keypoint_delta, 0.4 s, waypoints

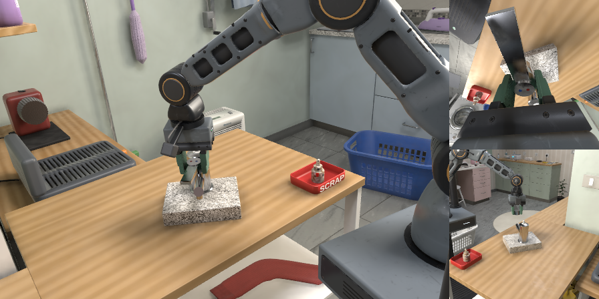R -98 374 748, 1 100 7, -99 0 11, 37. Camera 546, -3 42 91, 100 8 0

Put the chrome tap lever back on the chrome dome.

R497471599489500489509501473
